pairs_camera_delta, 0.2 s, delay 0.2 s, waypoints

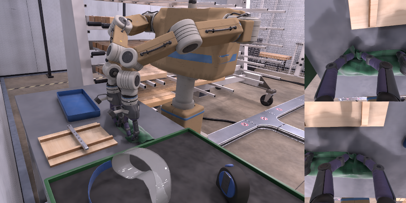R -160 90 940, 1 91 41, -56 -33 76, 18, tips 0 -24 146, 0 11 147. L -82 138 833, 1 91 41, -56 -34 76, 17, tips 0 23 146, 0 -11 146. Base. Camera 459, 5 -93 -37

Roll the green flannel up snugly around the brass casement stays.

R: position x=+0 y=+1 z=+2 rotation rx=+0.5 ry=+0.3 rz=+0.0 grip=-7 thumb thumb_x=+0 thumb_y=+0 thumb_z=+0 index index_x=+0 index_y=-8 index_z=+0 | L: position x=+0 y=+1 z=+1 rotation rx=+0.0 ry=+0.0 rz=-0.1 grip=-17 thumb thumb_x=+0 thumb_y=-27 thumb_z=-11 index index_x=+0 index_y=+34 index_z=-20 | base forward=+0 left=+0 turn_left=-0.1
